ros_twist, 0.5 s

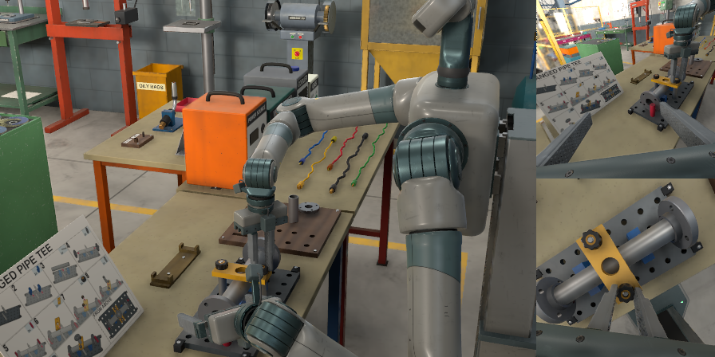R 478 15 119, 0 0 -100, -65 -76 0, 31. L 428 425 261, 65 -65 -41, -71 -71 0, 128. Base. Camera -8 1430 986, 29 -88 -38, -95 -31 -1

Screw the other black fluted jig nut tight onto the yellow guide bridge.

right_twist: {linear: {x: 0.000, y: 0.000, z: -0.001}, angular: {x: 0.00, y: 0.00, z: -0.06}}
right_gripper: {position: 0.043}
left_twist: {linear: {x: 0.000, y: 0.000, z: 0.000}, angular: {x: 0.00, y: 0.00, z: 0.00}}
left_gripper: {position: 0.128}
cmd_vel: {linear: {x: 0.000, y: 0.000}, angular: {z: 0.000}}
